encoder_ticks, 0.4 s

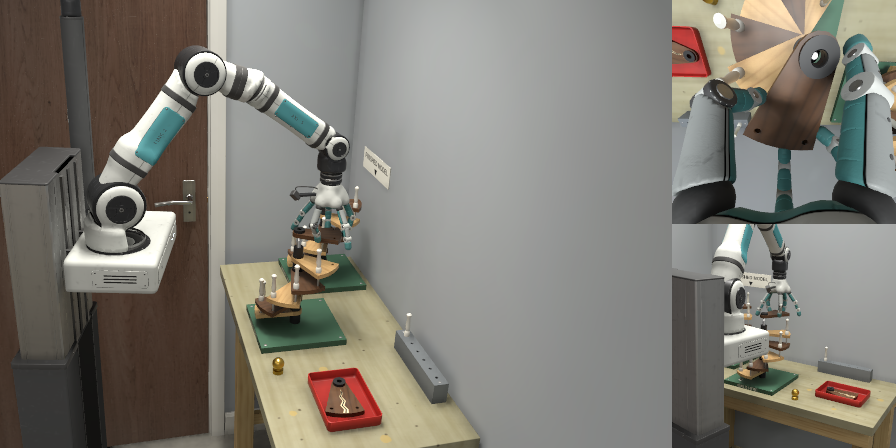R joints -22 28 97 1 54 -27, 576 217 290, 1 1 -100, 65 76 1, 77, tips 0 -43 146, 93 -31 144, 29 40 146, -27 38 146, -89 -29 145. Torso joints 799. Base. Camera 409 -1472 1017, 10 92 -38, 99 -8 7
1792,2366,3150,2054,2668,1737,77,0,-43,146,93,-31,144,29,40,146,-27,38,146,-89,-29,145,799,0,0,2048

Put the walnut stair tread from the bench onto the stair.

1794,2385,3159,2057,2640,1735,62,0,-25,140,93,-31,144,15,24,141,-13,26,141,-89,-29,145,799,0,0,2048
